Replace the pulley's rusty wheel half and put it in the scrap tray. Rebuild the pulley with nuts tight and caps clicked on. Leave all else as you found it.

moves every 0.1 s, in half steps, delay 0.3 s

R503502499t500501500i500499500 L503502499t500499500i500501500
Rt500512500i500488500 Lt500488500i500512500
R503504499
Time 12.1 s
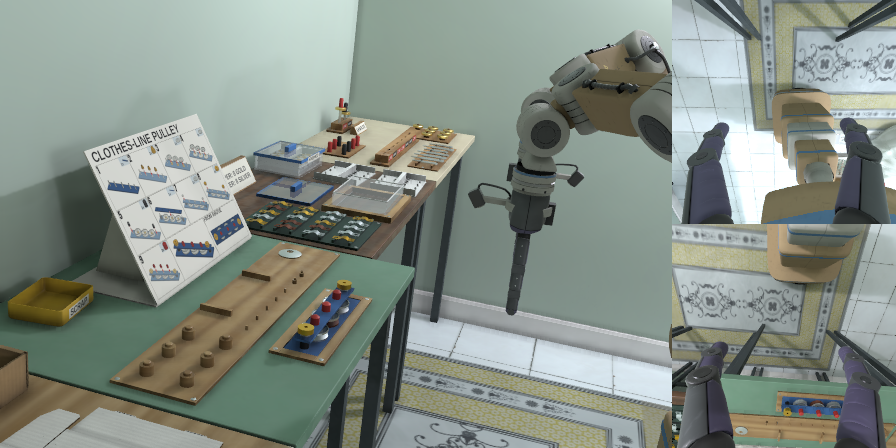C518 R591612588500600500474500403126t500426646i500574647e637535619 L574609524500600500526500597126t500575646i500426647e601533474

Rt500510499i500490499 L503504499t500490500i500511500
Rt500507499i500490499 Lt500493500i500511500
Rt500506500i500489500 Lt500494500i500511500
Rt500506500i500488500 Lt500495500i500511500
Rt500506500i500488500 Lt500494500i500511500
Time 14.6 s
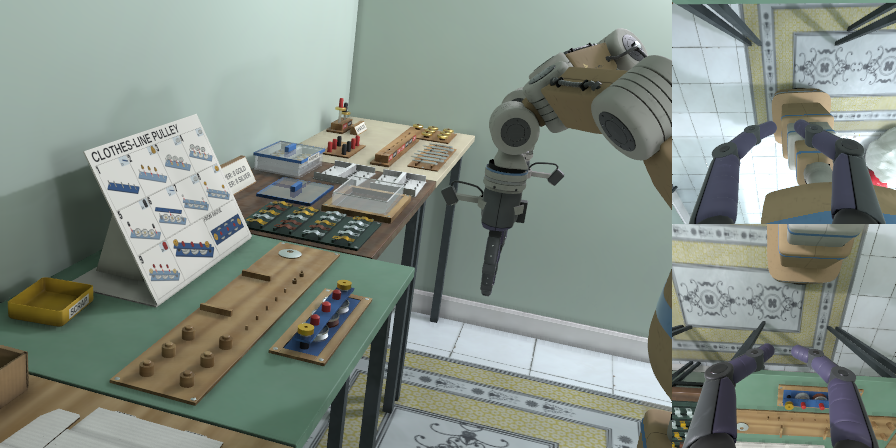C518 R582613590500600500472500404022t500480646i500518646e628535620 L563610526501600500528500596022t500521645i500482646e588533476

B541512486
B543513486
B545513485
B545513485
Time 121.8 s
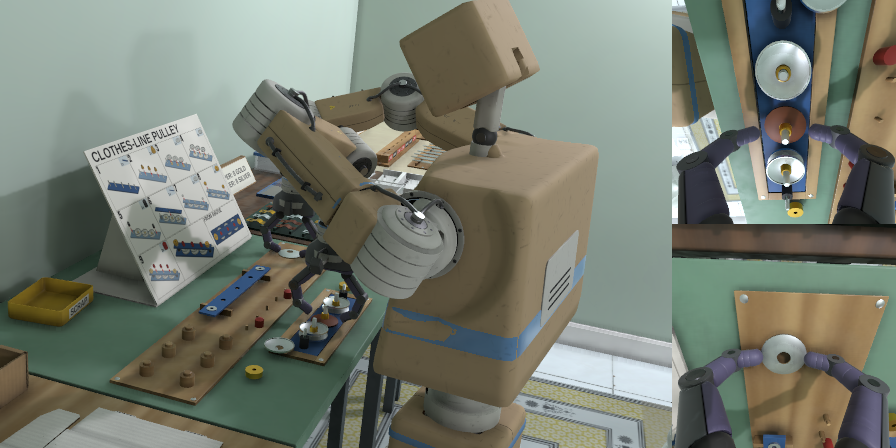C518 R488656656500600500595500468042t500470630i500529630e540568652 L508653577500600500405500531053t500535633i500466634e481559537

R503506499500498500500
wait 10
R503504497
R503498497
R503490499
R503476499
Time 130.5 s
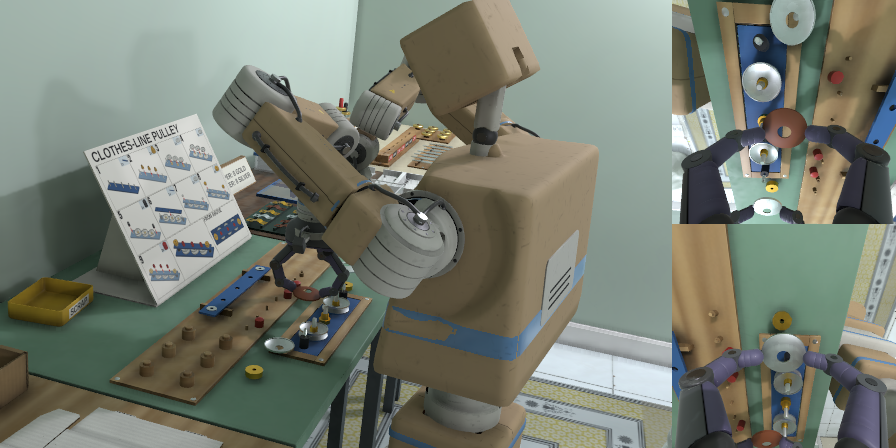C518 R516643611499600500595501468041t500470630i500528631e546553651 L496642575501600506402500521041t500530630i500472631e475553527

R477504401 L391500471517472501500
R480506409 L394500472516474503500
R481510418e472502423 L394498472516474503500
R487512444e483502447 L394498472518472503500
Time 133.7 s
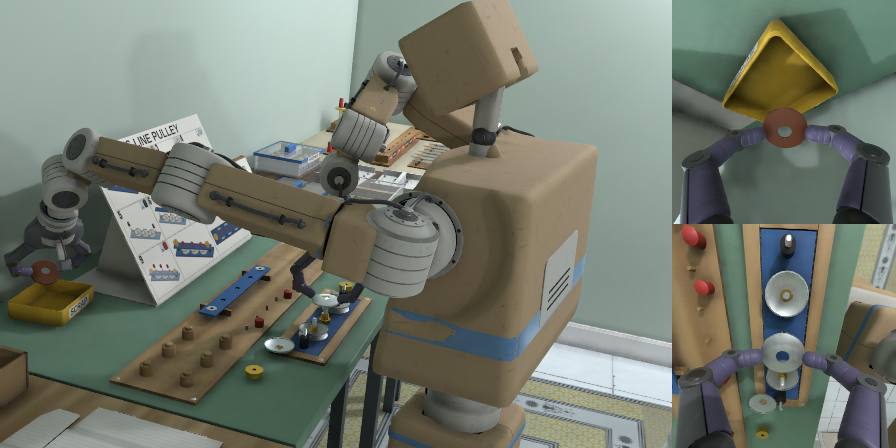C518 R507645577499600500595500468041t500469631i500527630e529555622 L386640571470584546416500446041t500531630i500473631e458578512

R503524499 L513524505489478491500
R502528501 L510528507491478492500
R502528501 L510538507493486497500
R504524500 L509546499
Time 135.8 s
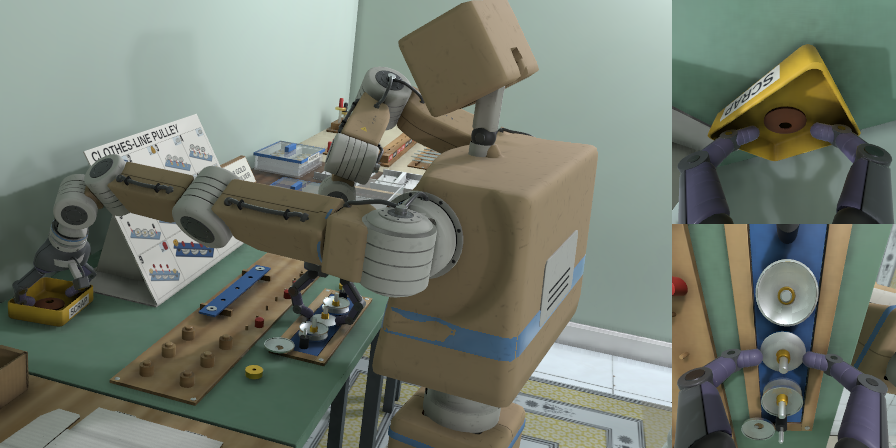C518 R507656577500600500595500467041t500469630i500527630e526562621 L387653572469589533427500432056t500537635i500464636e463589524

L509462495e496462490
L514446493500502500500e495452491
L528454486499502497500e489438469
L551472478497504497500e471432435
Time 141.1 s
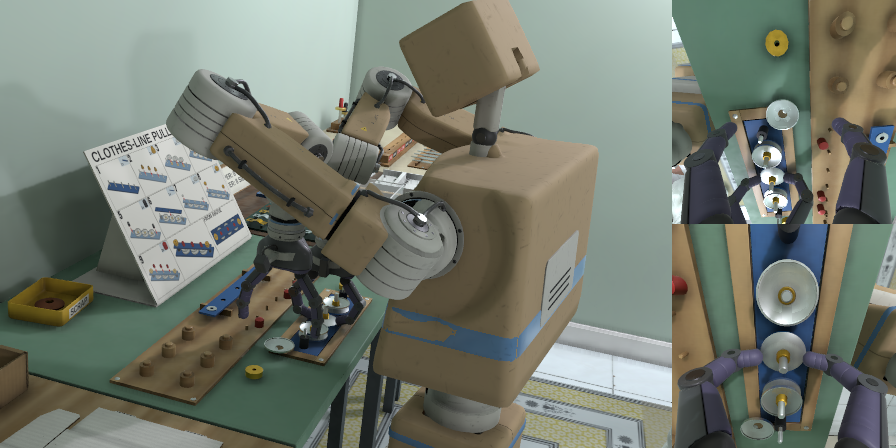C518 R507656577500600500595500468042t500469630i500528630e526562621 L488643548500600500408500540110t500564647i500437647e464552506

R503502499i500506505 L503502499500528500500t500493500i500513500
R503492499i500507504 L503504499500530500500t500492500i500512500
R502476501i500508504 L503504499500530500500t500492500i500505500
R496460509i500507502 L503502499500528500500t500492500i500504500
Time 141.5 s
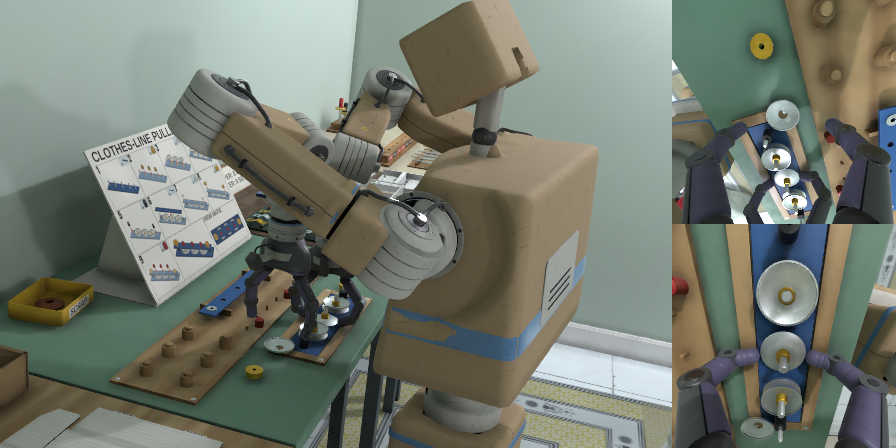C518 R507655577500600500595500468049t500466633i500531634e526561621 L488643548500600500418500558089t500556646i500450647e464552506

R488454523i500500499 L503502499500528500500t500492500
R472466549t500500501 L502502501500530500500t500502500i500501500e504492500
R459484571 L502504501500528500500t500499500i500507499
R449494583 L502506501500524500500t500496500i500501500
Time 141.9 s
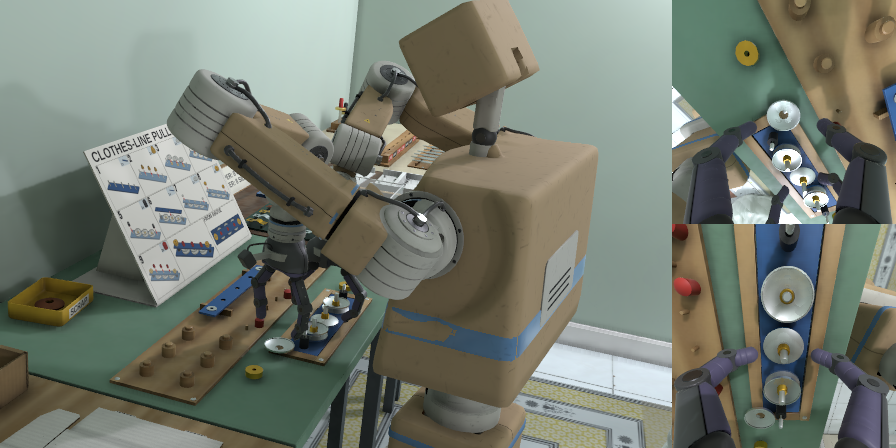C518 R507650578500600500595500468059t500463635i500539638e528558622 L488643548500600500433500574069t500546646i500460647e464552506

R448496586 L503510499500522500500t500496500i500504500
R450496585i500499500 L503514499500514500500t500496500i500498501
R450494587 L503514499i500498500
R447494588
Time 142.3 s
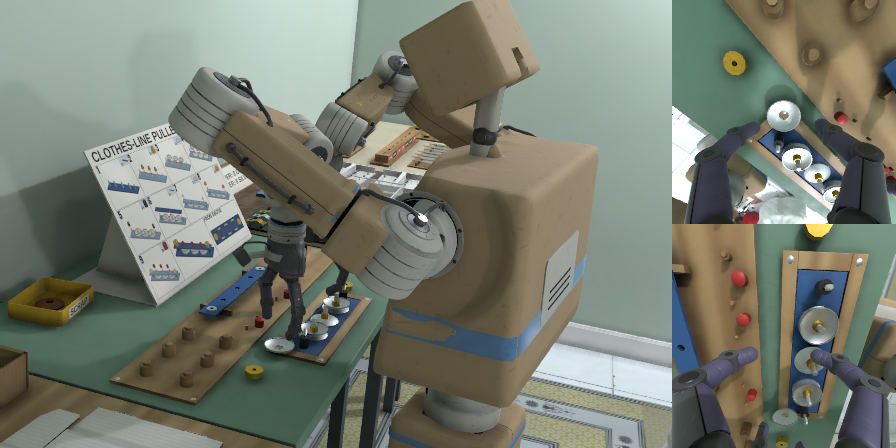C518 R498645592500600500595500468057t500463636i500537637e531555630 L488644549500600500450500586062t500543646i500464646e464552506

R449496585 L503504499
R461498566
R472498549
R488498523
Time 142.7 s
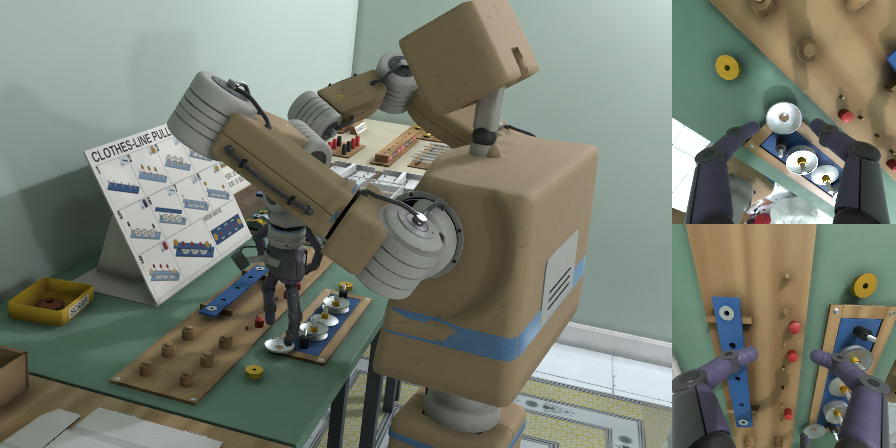C518 R487644611500600499595500468057t500463636i500537637e533556634 L488646549500600500455500589060t500539646i500463647e464553507

R497500507
hold
hold
hold
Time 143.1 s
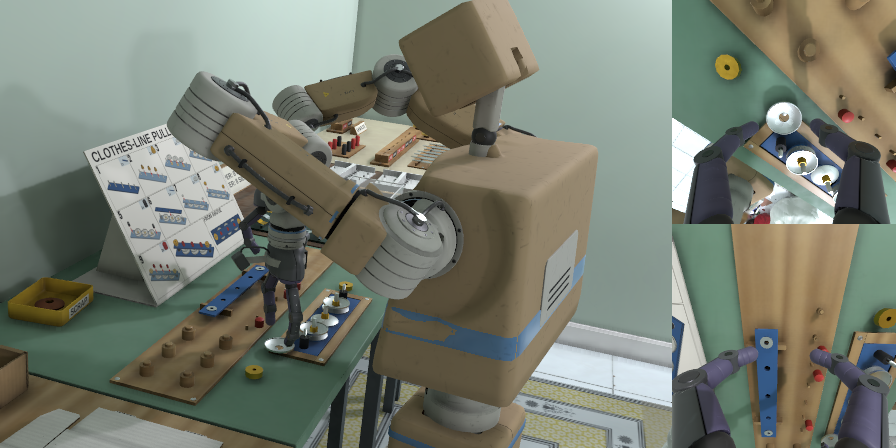C518 R480643621500600500595500468057t500463636i500536637e532557634 L489646549500600500455500589060t500539646i500462646e464553507

hold
R503502497
hold
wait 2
Rt500498501i500502501
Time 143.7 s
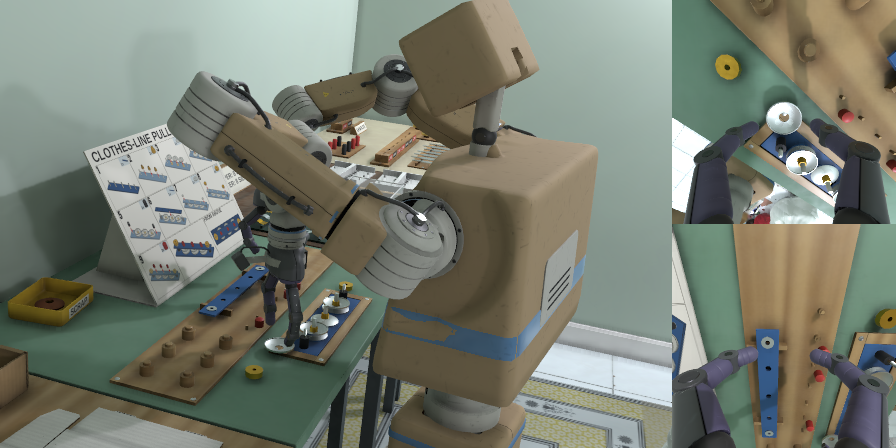C518 R480643621500600500595500468057t500463636i500536637e532557634 L489646549500600500455500589060t500539646i500462646e464553507

Rt500489507i500510506
Rt500476511i500524510
Rt500469508i500531508
Rt500478504i500526504
Rt500486499i500514500
hold
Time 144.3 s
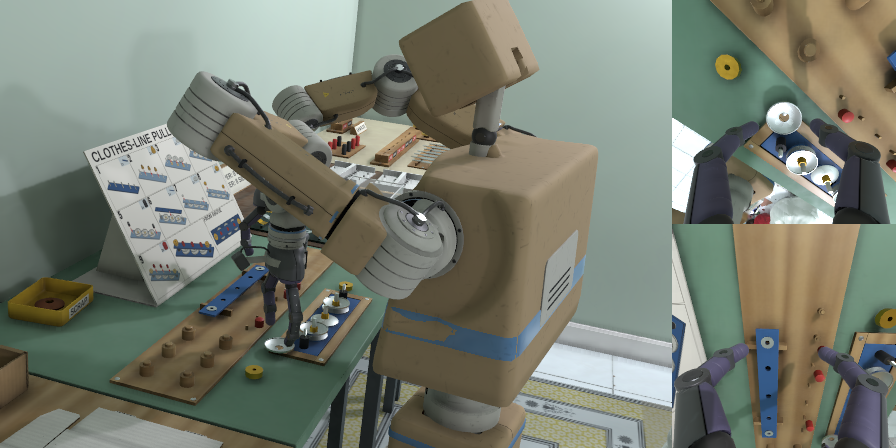C518 R480643621500600500595500468092t500445645i500554645e532557634 L489646549500600500455500589060t500539646i500462646e464553507

Rt500497499
hold
hold
Rt500513500i500488500 L504518500502502501500
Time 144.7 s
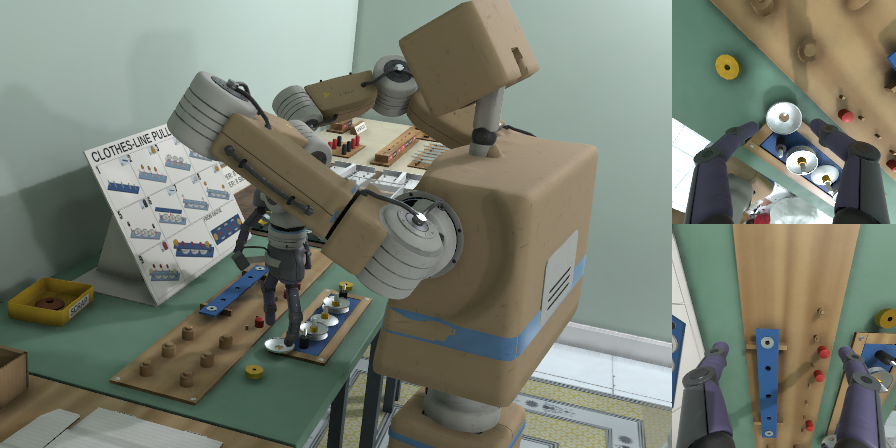C518 R480643621500600500595500468126t500426646i500573647e532557634 L489646549500600500455500589060t500539646i500462646e464553507

R500502500 L506534502
R495502502t500511500i500489500 L504534502
R492502503t500507500i500489500 L502526501
R492504503t500506500i500489500 L503514499
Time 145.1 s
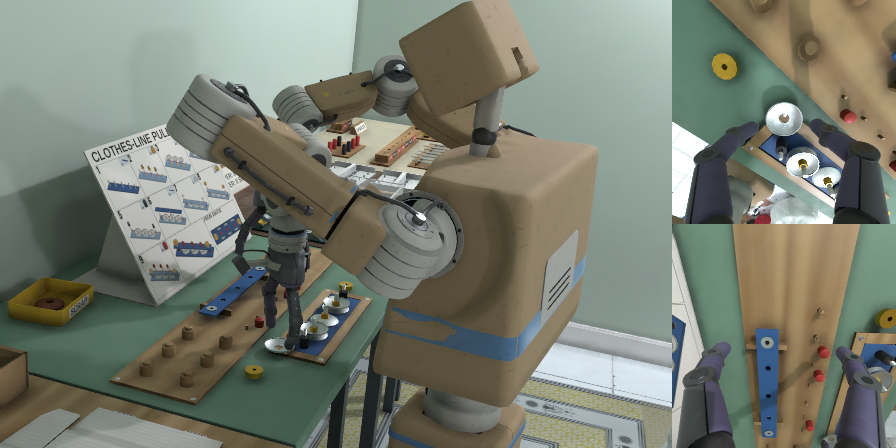C518 R480643621500600500595500468117t500433646i500567647e532557634 L489649549500600500456500590060t500539646i500462646e464554508

R492504503t500505500i500489500
R494504504t500506500i500489500
R494502504t500507500i500489500
R492502503t500508500i500489500
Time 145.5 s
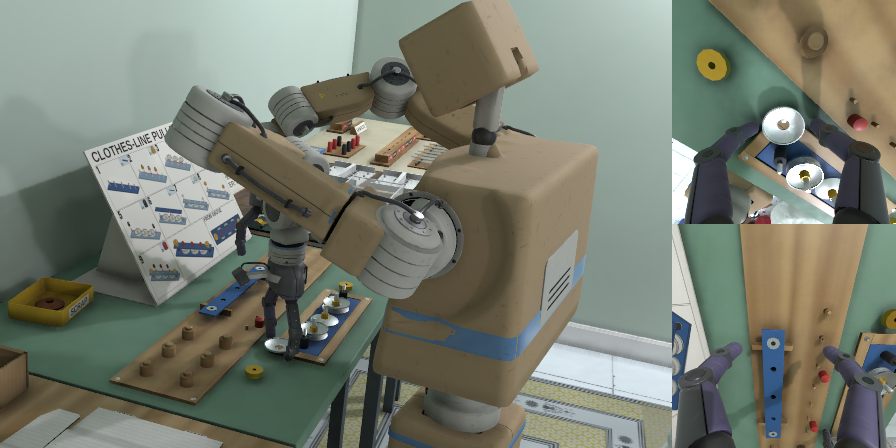C518 R478643622500600500595500468093t500443646i500553647e531558632 L489653549500600500456500590060t500539646i500462646e463558510

R493504501t500508500i500490500
R496506500t500508500i500495500
R499506502t500508500i500496500
R501506503t500507500
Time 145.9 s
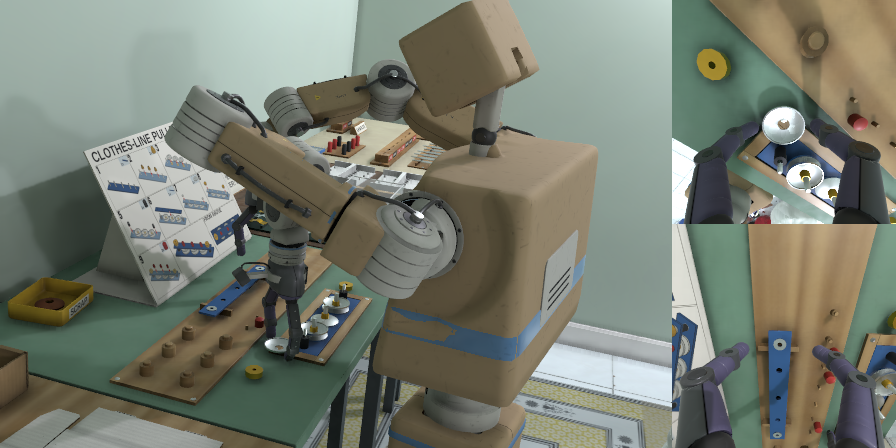C518 R475644623500600500595500468072t500452646i500540647e530559630 L489653549500600500456500590060t500539646i500462646e463558510

R502506501
Rt500501500i500498500
R503504499t500504500i500493499
Rt500501500i500499500
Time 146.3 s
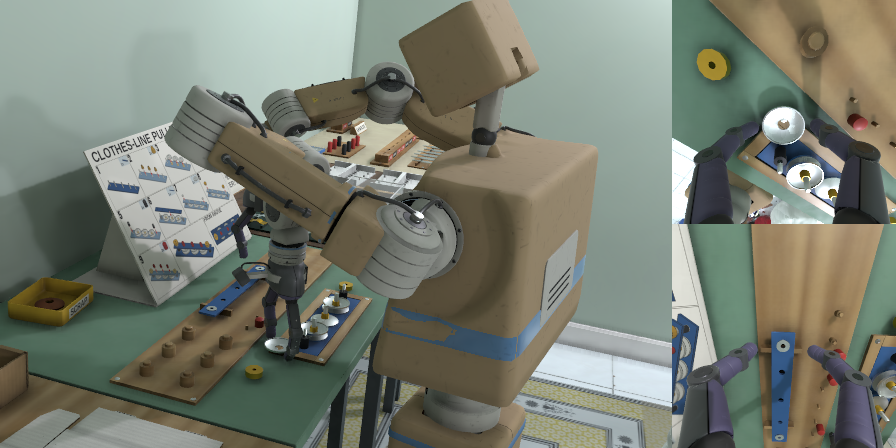C518 R475645624500600500595500468058t500461646i500536647e529560629 L489653549500600500456500590060t500539646i500462646e463558510

Rt500502500i500502500
hold
Ri500502500
Lt500495500i500505500
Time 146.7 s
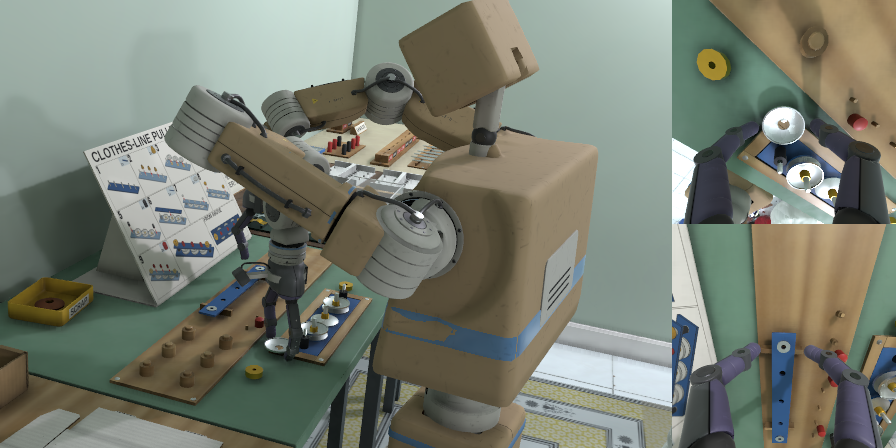C518 R475645624500600500595500468052t500464646i500532647e529561629 L489653549500600500456500590060t500539646i500462646e463558510

hold
L501502498t500495500i500505500
Lt500495500i500505500
Lt500495500i500505500
Lt500495500i500505500
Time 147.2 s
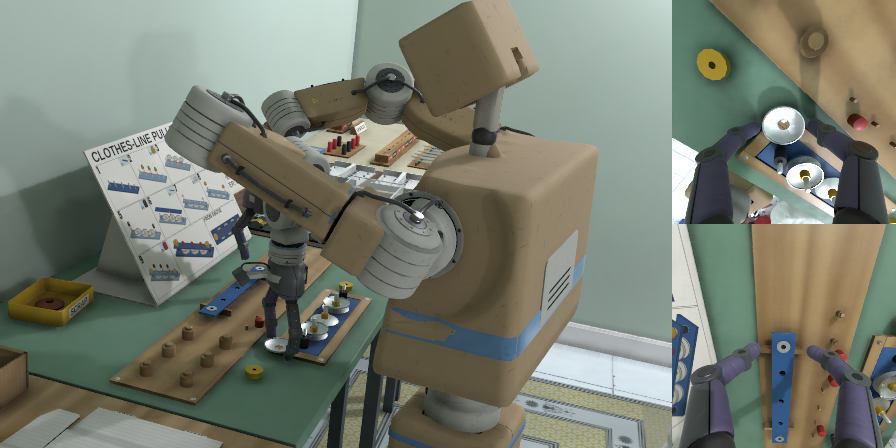C518 R475645624500600500595500468054t500464646i500535647e529561629 L489653549500600500456500590053t500535646i500465646e463558510

Lt500498499i500503499
Lt500494498i500510498
Lt500490497i500516496
Lt500489497i500517496
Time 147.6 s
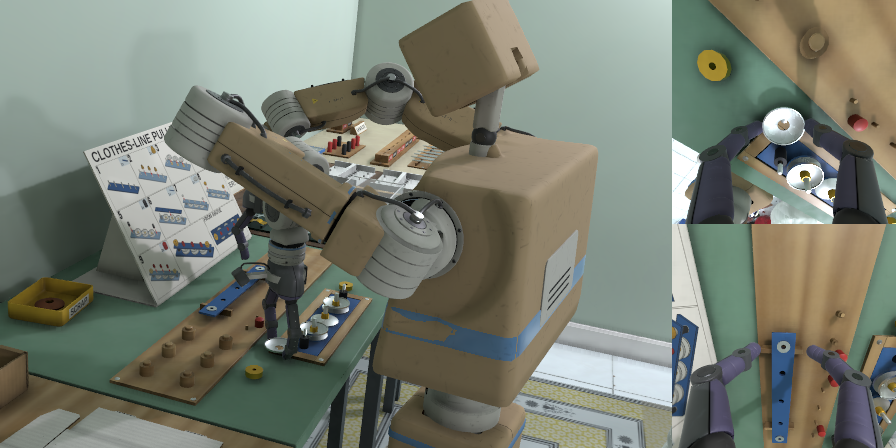C518 R475645624500600500595500468054t500464646i500535647e529561629 L489653549500600500456500590046t500531646i500468647e462558510

Lt500488498i500517496
hold
hold
Lt500489497
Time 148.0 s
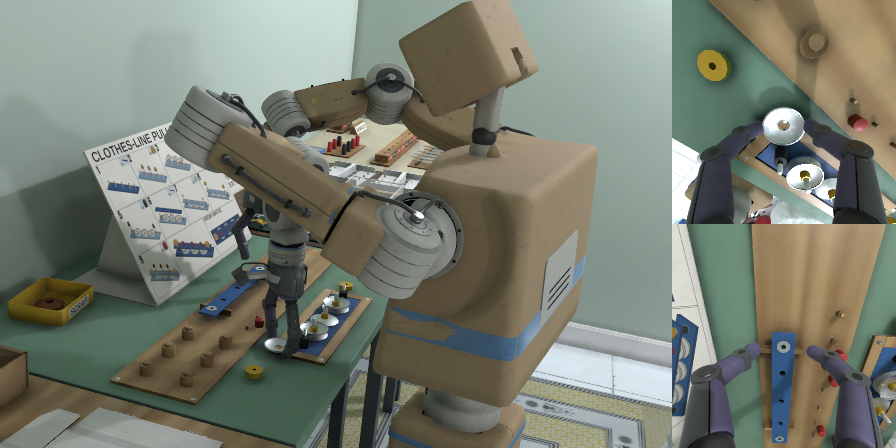C518 R475645624500600500595500468054t500464646i500535647e529561629 L489653549500600500456500590044t500530646i500470646e462558510

L503500499
L503494499
L503486499
L503474499
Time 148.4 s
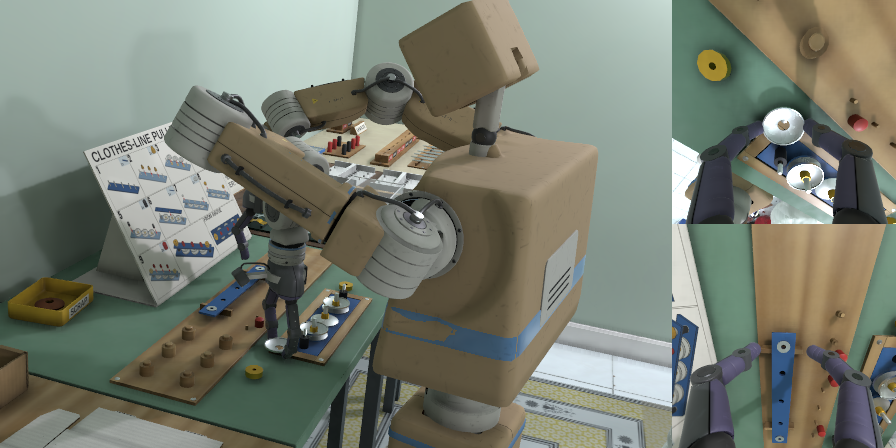C518 R475645624500600500595500468054t500464646i500535647e529561629 L489653549500600500456500590043t500530646i500470646e462558510

L501464498
L503460499
L504464502500498500500
L508476508500492500500
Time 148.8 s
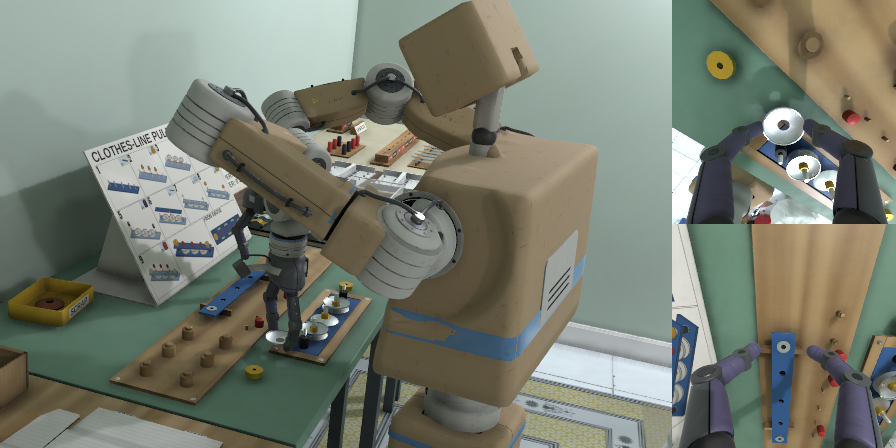C518 R475645624500600500595500468054t500464646i500535647e529561629 L489648549500600501456500590043t500530646i500470646e463556509

L513492516498486499500
L522500531500476500500e516494533
L528502540500468500500
L531502544500464500500
